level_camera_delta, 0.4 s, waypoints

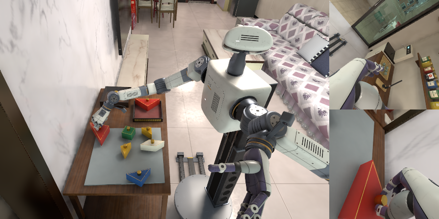R -373 971 986, -34 94 8, -38 -6 -92, 8, tips 15 29 124, 16 60 125, 6 44 71, -10 38 59, -21 39 57. L 150 412 233, -92 7 -39, -39 -36 85, 96, tips 15 12 123, 21 -106 124, 4 -106 125, -13 -107 122, -28 -104 102. Base. Camera 1048, 3 63 78, 100 -5 0

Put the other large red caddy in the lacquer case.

R511476511500503500492t502520493i504482493m500500500r500500500l501500501 L500500500 B500500500
